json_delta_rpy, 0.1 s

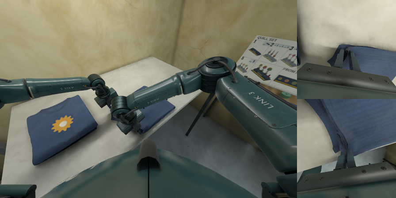R 354 57 850, 15 -17 -97, 66 -72 23, 7. L 504 218 833, 11 -11 -99, 67 -73 15, 18. Base. Head 0 46. Camera 110 0 1310, 70 0 -72, 0 -100 0

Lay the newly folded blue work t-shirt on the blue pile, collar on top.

{"right": {"grip": 0.04}, "left": {"position": {"x": -0.7, "y": 0.3, "z": -0.5}, "rotation": {"roll": 0.2, "pitch": 0.4, "yaw": 0.0}, "grip": 0.48}}
